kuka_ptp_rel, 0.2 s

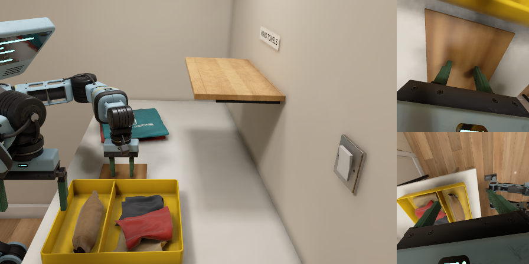R joints 147 68 -79 113 112 -114 -39, 418 -355 203, 0 1 -100, -100 0 0, 110. L joints 131 22 -96 88 96 -87 -25, 559 84 22, 0 1 -100, -100 1 0, 50. Torso joints 276. Base. Camera 669 -1016 661, 12 91 -40, 99 -11 5

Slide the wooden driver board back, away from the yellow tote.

L: PTP_REL {A1 0.10, A2 0.84, A3 -0.05, A4 1.41, A5 -0.19, A6 -0.03, A7 1.08}
L: GRIP(50.5)
